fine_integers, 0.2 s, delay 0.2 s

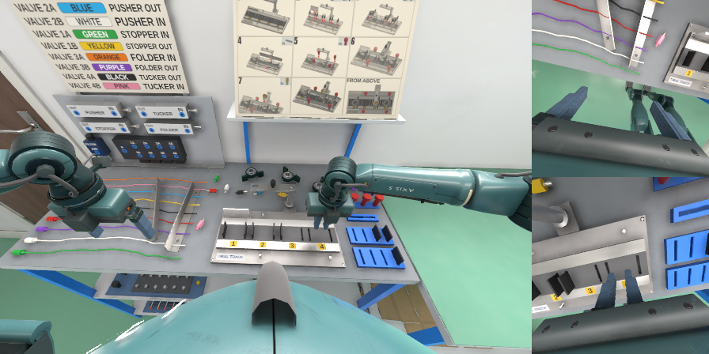R 417 -153 73, 0 0 -100, 0 -100 0, 17. L 314 326 187, 0 0 -100, 0 -100 0, 110. Base. Head 2 44. Camera 111 3 564, 72 2 -70, 3 -100 0
41681,-15284,7344,31405,-26,59,1691,31423,32574,18725,31379,-5,-63,11000,0,0,0,297,7718

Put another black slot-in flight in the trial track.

41910,-25666,7114,31381,-26,29,1691,31420,32561,18734,31403,-1,-31,11000,-4,-1,0,297,7718
